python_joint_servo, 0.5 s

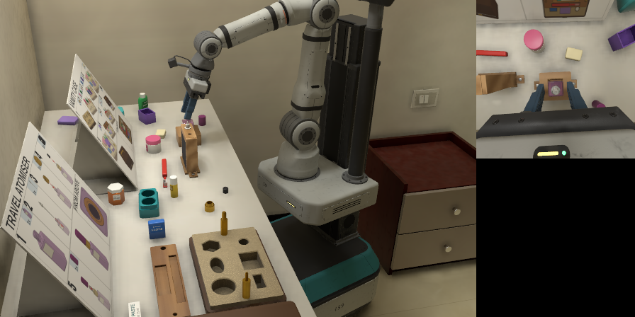R joints 13 -11 119 -4 54 6, 440 -100 100, 29 -12 -95, -30 -95 3, 42. Torso joints 200. Camera 1155 1300 763, -48 -74 -47, -84 54 1
arm.servo_j([0.226, -0.195, 2.076, -0.070, 0.946, 0.106])
arm.gripper.move(0.042)
torso.move(0.200)

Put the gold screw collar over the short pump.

arm.servo_j([0.169, -0.195, 1.979, -0.073, 1.058, 0.087])
